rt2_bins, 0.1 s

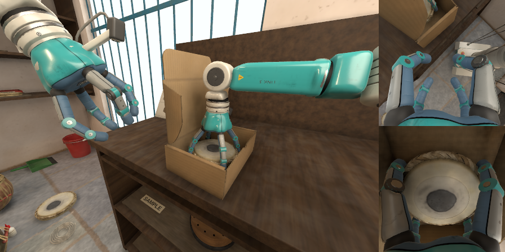R 523 -111 28, 0 0 -100, -100 -7 0, 126, tips 0 -76 121, 75 0 121, 0 74 122, -75 0 121. L 402 98 170, 5 -50 -86, -63 -69 36, 53, tips 0 33 123, 33 0 123, 0 -33 123, -33 0 123. Base. Head -5 21. Camera 171 -7 245, 93 -7 -35, -8 -100 0

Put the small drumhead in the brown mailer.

0 128 128 127 128 128 128 9 128 128 128 128 128 128 128 128 128 128 128 128 128 128 128 128 128 128 148 128 128 128 128 128 128 128 128 128 128 128 128 128 128 128 128 128
